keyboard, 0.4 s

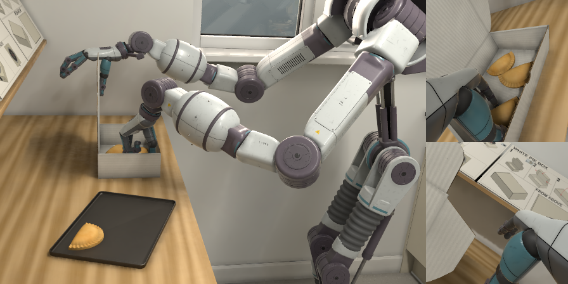R -432 455 1774, -45 88 -17, -83 -48 -28, 119, tips 21 -14 152, 30 130 154, 6 130 154. L -187 618 1476, 15 99 -7, 88 -17 -44, 32, tips 22 -22 154, 22 -94 155, 9 -54 85. Base. Camera 1507, 2 34 94, 100 -6 0

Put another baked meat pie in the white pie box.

L> z16 thumb 0 5 0 index 0 -9 0 middle -1 -1 5
